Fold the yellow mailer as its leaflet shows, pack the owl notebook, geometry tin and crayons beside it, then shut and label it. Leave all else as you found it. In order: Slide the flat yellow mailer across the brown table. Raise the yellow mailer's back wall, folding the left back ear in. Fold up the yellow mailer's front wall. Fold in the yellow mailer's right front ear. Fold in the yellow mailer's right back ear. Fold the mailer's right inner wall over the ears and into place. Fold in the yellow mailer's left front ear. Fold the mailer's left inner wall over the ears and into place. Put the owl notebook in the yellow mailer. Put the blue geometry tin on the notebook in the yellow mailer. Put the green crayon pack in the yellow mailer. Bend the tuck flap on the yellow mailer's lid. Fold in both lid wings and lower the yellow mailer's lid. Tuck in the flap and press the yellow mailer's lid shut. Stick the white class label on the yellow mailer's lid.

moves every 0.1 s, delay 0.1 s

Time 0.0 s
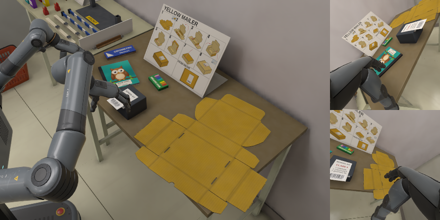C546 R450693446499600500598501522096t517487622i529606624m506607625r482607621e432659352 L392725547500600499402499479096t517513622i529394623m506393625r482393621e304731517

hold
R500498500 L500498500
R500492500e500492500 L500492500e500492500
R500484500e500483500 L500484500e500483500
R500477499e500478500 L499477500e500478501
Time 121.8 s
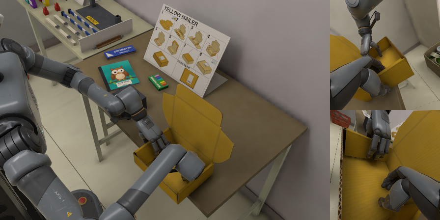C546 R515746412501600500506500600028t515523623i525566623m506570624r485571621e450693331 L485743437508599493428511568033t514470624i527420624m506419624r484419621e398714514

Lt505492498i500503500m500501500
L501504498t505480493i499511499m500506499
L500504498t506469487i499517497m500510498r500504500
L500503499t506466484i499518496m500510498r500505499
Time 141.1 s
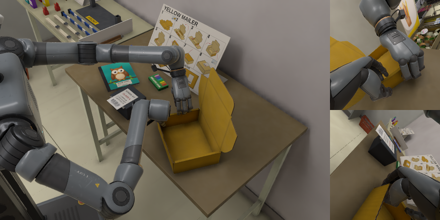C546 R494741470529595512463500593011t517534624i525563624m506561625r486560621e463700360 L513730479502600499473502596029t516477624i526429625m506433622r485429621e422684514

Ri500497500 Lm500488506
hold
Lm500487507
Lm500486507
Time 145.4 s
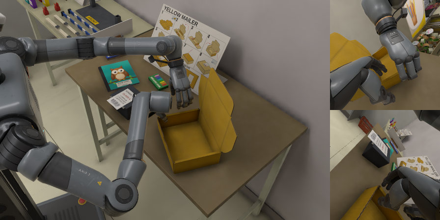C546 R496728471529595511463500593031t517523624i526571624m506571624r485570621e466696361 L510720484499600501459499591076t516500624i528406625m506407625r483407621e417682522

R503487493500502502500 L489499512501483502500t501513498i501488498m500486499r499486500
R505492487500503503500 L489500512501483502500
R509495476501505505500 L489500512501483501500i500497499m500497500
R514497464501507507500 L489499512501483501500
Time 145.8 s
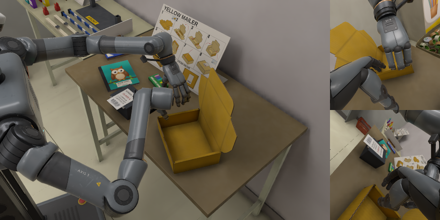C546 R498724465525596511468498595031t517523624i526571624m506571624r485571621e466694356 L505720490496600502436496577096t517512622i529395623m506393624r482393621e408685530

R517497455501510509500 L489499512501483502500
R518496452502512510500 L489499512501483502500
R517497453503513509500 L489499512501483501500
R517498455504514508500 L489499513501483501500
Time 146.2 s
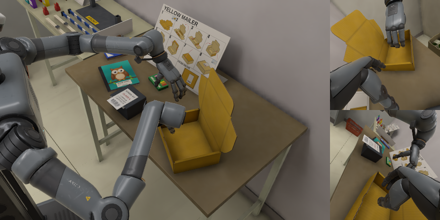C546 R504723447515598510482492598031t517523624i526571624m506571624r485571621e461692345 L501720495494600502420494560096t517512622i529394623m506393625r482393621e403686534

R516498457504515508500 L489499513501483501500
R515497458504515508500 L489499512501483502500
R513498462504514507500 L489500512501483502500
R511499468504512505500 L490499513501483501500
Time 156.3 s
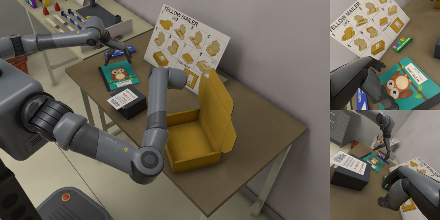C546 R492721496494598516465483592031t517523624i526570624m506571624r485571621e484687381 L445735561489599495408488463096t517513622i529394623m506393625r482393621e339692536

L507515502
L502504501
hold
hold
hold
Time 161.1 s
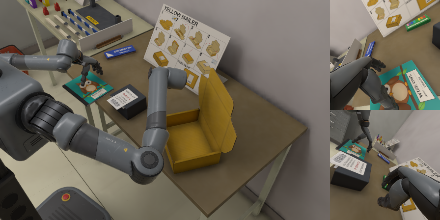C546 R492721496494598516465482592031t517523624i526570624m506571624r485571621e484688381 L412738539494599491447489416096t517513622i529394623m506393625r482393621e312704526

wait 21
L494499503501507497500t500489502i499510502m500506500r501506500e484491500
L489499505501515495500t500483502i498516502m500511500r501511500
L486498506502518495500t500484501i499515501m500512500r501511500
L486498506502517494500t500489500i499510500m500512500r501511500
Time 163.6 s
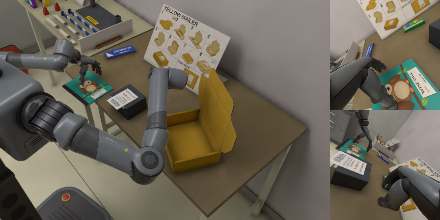C546 R492721496494598516465482592031t517523624i526570624m506571624r485571621e484688381 L409738541497600492435492425080t517500624i528406625m506401625r483401621e302699526

L487498506502517494500t499490499i499510499m500512500r501512500
L488498506502518495500t499487500i499510500m500512500r501511500
L487498507502518495500t500488500i499511500m500512500r501512500
L487498507501517494500t500496500i500505500m500512500r501512500
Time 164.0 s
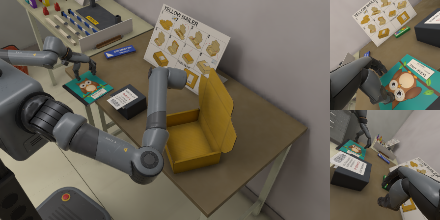C546 R492721496494598516465482592031t517523624i526570624m506571624r485571621e484688381 L404737543503600495419500442056t517488623i527418625m506414625r484413621e292692523

L487499507501517494500t500498500i500505500m500505500r501506500
L486499507502517494500t500498500i500503500m500505500r500505500
L487499506502517495500i500503500r500503500
L487499506501518495500t500496499i500503499
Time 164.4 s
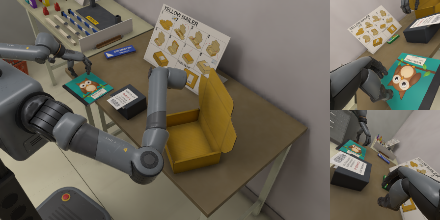C546 R492721496494598516465482592031t517523624i526570624m506571624r485571621e484688381 L399737546511599496407509466041t517482624i526425625m506424625r485423621e283680521

L487498507501518495500t500499500i500501500
L487498508502517494500
L487499508502517494500
L487499507502517495500
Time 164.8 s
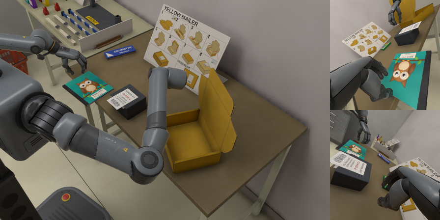C546 R492721496494598516465482592031t517523624i526570624m506571624r485571621e484688381 L392736550519598495402519495037t517480624i526427625m506426625r485426621e280666522

L487498506501518495500
L487499505501518494500
L487501504500517492500
L486503503499515490500
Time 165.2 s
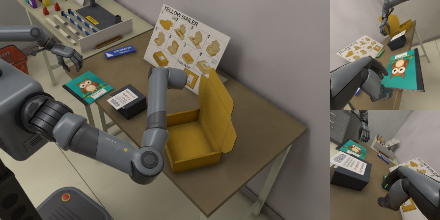C546 R492721496494598516465482592031t517523624i526570624m506571624r485571621e484688381 L387736553527596491406528521037t517480624i526427625m506426625r485426621e280673520

L486505500498511487500
L488508497496507485500
L489510495495504483500
L490512494494502483500
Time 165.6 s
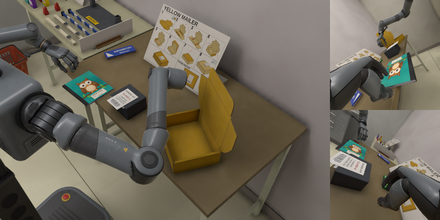C546 R492721496494598516465482592031t517523624i526570624m506571624r485571621e484688381 L382737553542589483417545532037t517480624i526427625m506426625r485426621e279682517

L491512493493501483500
L492512493493500483500e506537480
L491512493493500484500e510539478
L491512493493500484500e514538478
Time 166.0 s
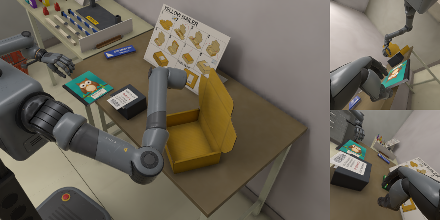C546 R492721496494598516465482592031t517523624i526570624m506571624r485571621e484687381 L379742549566570474435571527037t517480624i526427625m506426625r485426621e281701506

L492513493493500483500e518535480
L492513493493500483500e521534481
L492512493493500484500e523531483
L493511493494501486500e523525486
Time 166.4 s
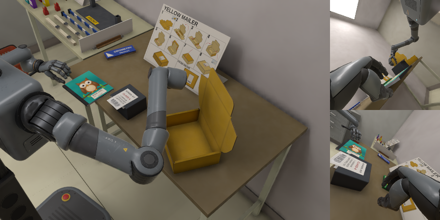C546 R492721496494598516465482592031t517523624i526570624m506571624r485571621e484687381 L375747546582548468456588518037t517480624i526427625m506426625r485426621e289716497

L497506496497501491500
L500502499
hold
hold
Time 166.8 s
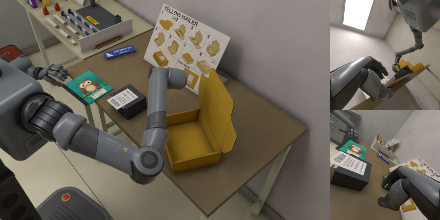C546 R492721496494598516465482592031t517523624i526570624m506571624r485571621e484687381 L374749544586537465466593514037t517480624i526427625m506426625r485426621e293720495

L510500497
L519500494
L522500493500499501500
L520500494
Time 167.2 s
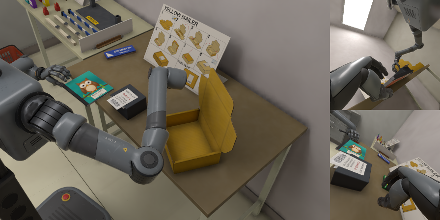C546 R492721496494598516465482592031t517523624i526570624m506571624r485571621e484687381 L379749543586537465465593514037t517480624i526427625m506426625r485426621e295721494

L512500496
hold
hold
hold
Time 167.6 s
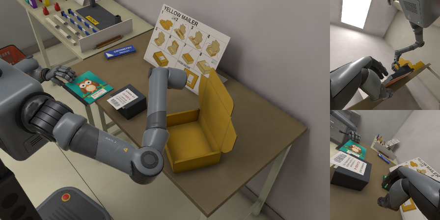C546 R492721496494598516465482592031t517523624i526570624m506571624r485571621e484687381 L384749541586538466465593514037t517480624i526427625m506426625r485426621e296722494

hold
Lt500497500i500503500m500503500r500503500
Lt500495500i499505500m500505500r500505500
Li499506500m500505500r500506500
Lt500495500i499506500m500505500r500506500
Lt500496500i499506500m500505500r501506500
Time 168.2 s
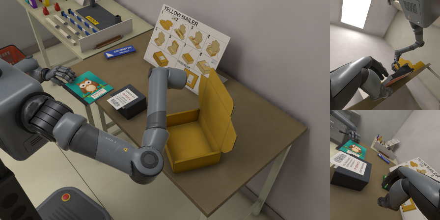C546 R492721496494598516465482592031t517523624i526570624m506571624r485571621e484687381 L384749541586538466465593514028t517476624i525432625m506431625r485431621e296722494

Lt500496500i499506500m500505500r501506500
Lt500496500i499506500m500505500r501506500
Lt500495500i499506500m500505500r501506500
Lt500495500i499506500m500505500r501506500
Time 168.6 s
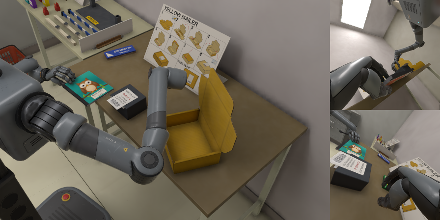C546 R492721496494598516465482592031t517523624i526570624m506571624r485571621e484687381 L384749541586538466465593514017t517471624i525439625m506437625r486439621e296722494

Lt500495500i499506500m500505500r501506500
Lt500495500i500501500m500505500r501506500
Lt500500499i500500499m500505500r500501499
Lt501493498i499507498m500502499r500503499
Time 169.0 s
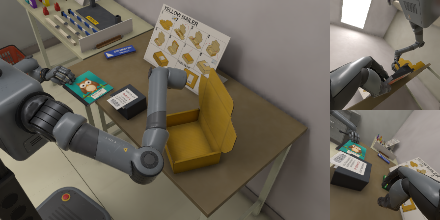C546 R492721496494598516465482592031t517523624i526570624m506571624r485571621e484687381 L384749541586538466465593514010t517468624i524442626m506442625r487444622e296722494

Lt502479493i499515495m500505497r500505498
Lt504468487i498521492m500508495
Lt505465484i498522490m500510495r500506498
hold
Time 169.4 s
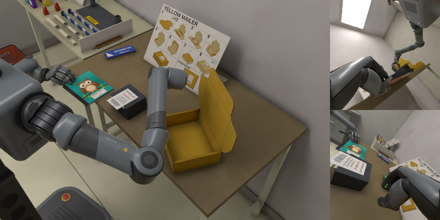C546 R492721496494598516465482592031t517523624i526570624m506571624r485571621e484687381 L384748541586538466465593514006t517466624i524444625m506444624r487445621e296722494

hold
L500487500
L500473500r500506497
L500464499500500501500e484491499
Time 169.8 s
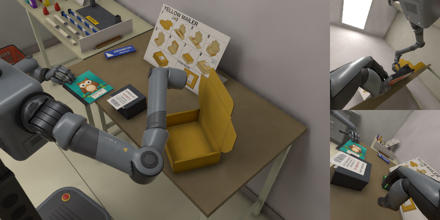C546 R492721496494598516465482592031t517523624i526570624m506571624r485571621e484687381 L384746541586537466466593514005t517466623i524444625m506444624r487445622e295722494

L501459499e489494496
L503453500e494498494
L504449500t504468485i498523489e493496498
L505446500
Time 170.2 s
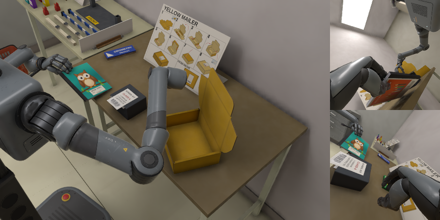C546 R492721496494598516465482592031t517523624i526570624m506571624r485571621e484687381 L385726541586538466464592514003t517464623i524444626m506444624r487446621e289718492

L508446501500500498500e501500503
L517450501502499496500t504471486i498524488m500511494r500503499e511505506
L528457500504498494500e516505511
L540469499506498492500e523507515
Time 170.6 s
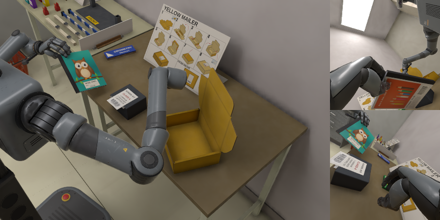C546 R492721496494598516465482592031t517523624i526570624m506571624r485571621e484687381 L389705542587537467466593515003t516463622i524444626m506443625r487448620e290718494

L547480499508497490500e531511515
L543486500507497490500e531510512
L534491500505498492500e526508509
L519496500503498495500e515504504
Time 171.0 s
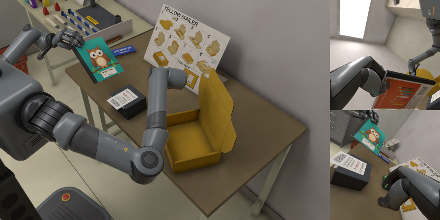C546 R492721496494598516465483592031t517523624i526570624m506571624r485571621e484687381 L409694542592528474479595525003t516463622i524444626m506443625r487447620e305723501

Le505502500
hold
hold
L500500500
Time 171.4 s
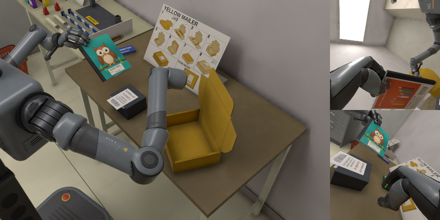C546 R492721496494598516465482592031t517523624i526570624m506571624r485571621e484687381 L412693542593526475481595526003t516463622i524444626m506443625r487447620e306723501

hold
B500500497
Lt505471487m500512493 B502500488
B504500474
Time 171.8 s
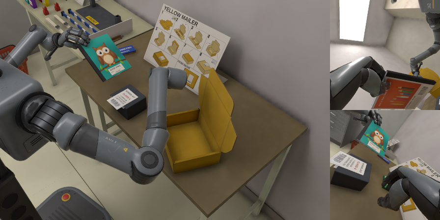C546 R492721495494598516465483592031t517523624i526570624m506571624r485571621e484687380 L413693542593526475481595526003t516463622i524444626m506443625r487447620e307723502

R501500499 L502500500 B505500460
L503500499 B507500450
R501500498 B509500441
B510499434
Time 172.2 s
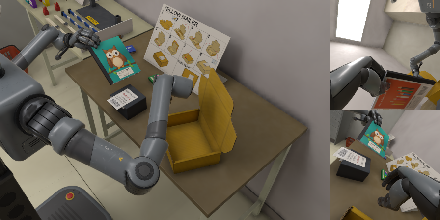C546 R503721480496598517477483596031t517523624i526570624m506571624r485571621e479687365 L430693536590526464484595528003t516463622i524444626m506443625r487448620e321723512

L500500500500501499500 B510499428
R501500499 B510499426
L500499499500500500500i498525488r500502500 B511499426
L500499499 B511499427
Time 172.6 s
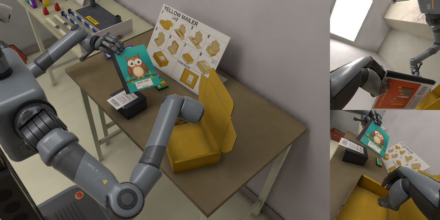C546 R516721451500598517499483598031t517523624i526570624m506571624r485571621e466687344 L457694522579525444492595531003t516463622i524444626m506443625r487448620e346723522

R499500500 B510499431
B509499437
B508499446
B506499457
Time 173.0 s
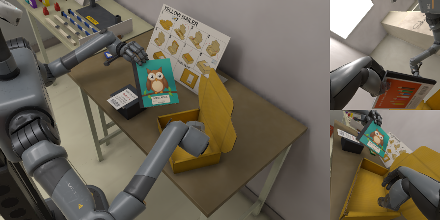C546 R522721422503598517519482597031t517523624i526570624m506571624r485571621e452687328 L479694504566526429498595532003t516463622i524444626m506443625r487448621e370723527

R500500501 L499499501 B504500468
R499499502 L498499502 B503500480
R499499502 B502500492
Lt506472487r500503499
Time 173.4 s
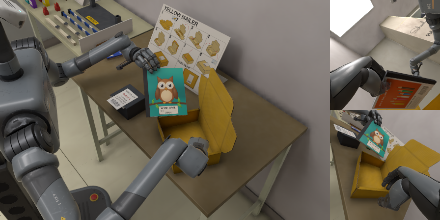C546 R522721410505598517527482595031t517523624i526570624m506571624r485571621e447687324 L487693495559526424501595533003t516463622i524444626m506443625r487448621e378723527

R500500501 L499500501
hold
hold
hold
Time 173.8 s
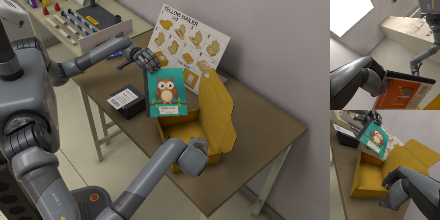C546 R522721411505598517527482595031t517523624i526570624m506571624r485571621e447687324 L487693496560526424501595532003t517463622i524444626m506443625r487449621e377723527

hold
L508503486502496499500
L516506471504492498500
L520507460505491498500
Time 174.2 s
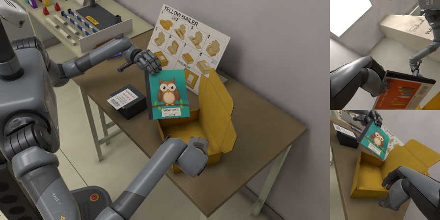C546 R522721411505598517527483595031t517523624i526570624m506571624r485571621e447687324 L490695490564527428500593536003t517463622i524444626m506443625r487449621e378724525

L522506455506491498500e506503495
L521503453506494499500e512499501
L519500454506497500500
L516499460505499501500i498525487m500513492
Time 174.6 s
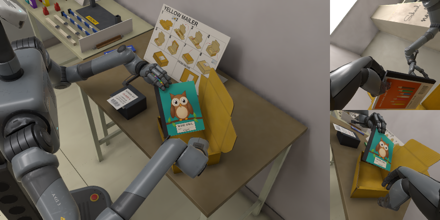C546 R522721411505598517527483595031t517523624i526570624m506571624r485571621e447687324 L500697470570533437497590544003t517463622i524444626m506444625r487449621e383724525

L512498469503500501500
L506499483502500500500
L501499495
hold
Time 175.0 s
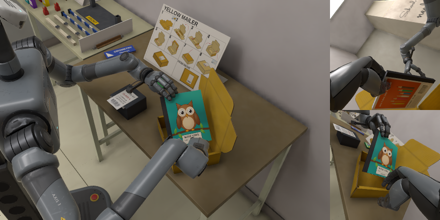C546 R522721411505598517527482595031t517523624i526570624m506571624r485571621e447687324 L503697461570536438497588547003t517463623i524444625m506444624r487449621e388723526

hold
hold
hold
L506500491504501499500
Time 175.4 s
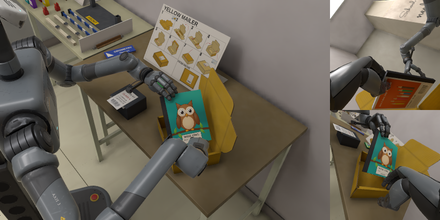C546 R522721411505598517527482595031t517523624i526570624m506571624r485571621e447687324 L503697462570536438497588547003t517463623i524444625m506444624r487449621e388723526

L512501484509502499500
L512506484509502500500
L508512488507501500500t504472488m500512493e512493505
L505519492504500500500e504498500
